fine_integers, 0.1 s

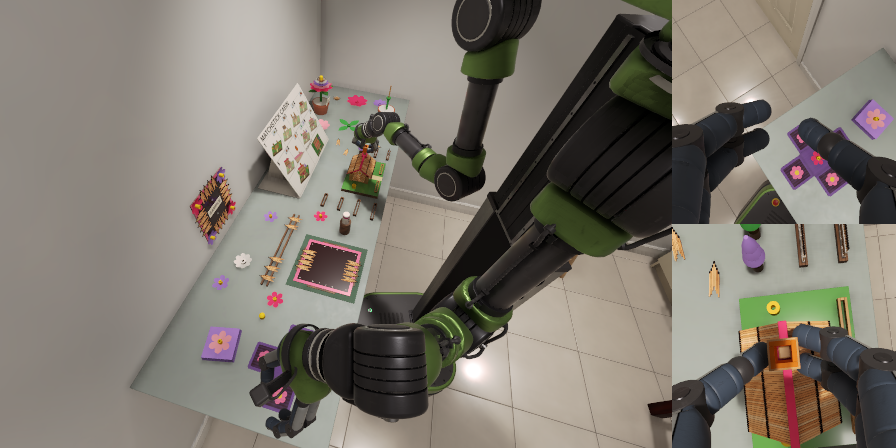R 232 -559 145, -15 -45 -88, -95 30 1, 14, tips 0 -16 145, 12 15 147, -12 15 146. L 482 399 421, 43 30 -85, 57 -82 0, 20, tips 0 19 145, 12 -18 147, -12 -18 147. Base. Camera 418 459 935, -5 -61 -79, -100 2 5
23162,-55913,14548,16100,-21874,3918,1390,0,-1618,14505,1152,1470,14686,-1151,1494,14626,48201,39865,42057,-27422,-8576,-7761,1961,0,1913,14549,1152,-1758,14684,-1151,-1758,14684,0,0,0

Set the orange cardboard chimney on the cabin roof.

23175,-55885,14116,16106,-21867,3922,8,0,-1111,14323,1151,1043,14564,-1151,1037,14460,48202,39868,42059,-27426,-8579,-7761,1968,0,1939,14556,1152,-1794,14716,-1152,-1795,14716,-4,-12,0
